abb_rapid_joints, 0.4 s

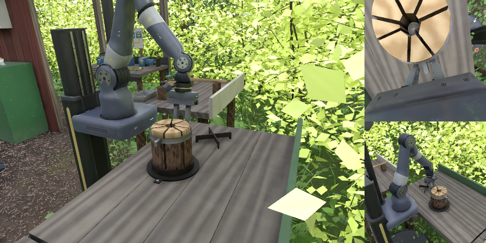R joints -5 27 114 -16 41 -73, 386 -10 145, 0 -18 -98, -100 -2 0, 34. Torso joints 512. Base. Camera 808 -783 497, -44 82 -37, 89 46 -4
MoveAbsJ [-5.4,27.1,114.2,-16.3,40.7,-72.9], vmax, fine, tool0;
g_MoveTo 33.6;
Set_torso [512.1];
Set_base [0.0,0.0,0.0];

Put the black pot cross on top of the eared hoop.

MoveAbsJ [-11.0,22.7,111.9,-18.3,47.9,-71.6], vmax, fine, tool0;
Set_base [0.1,0.0,0.0];
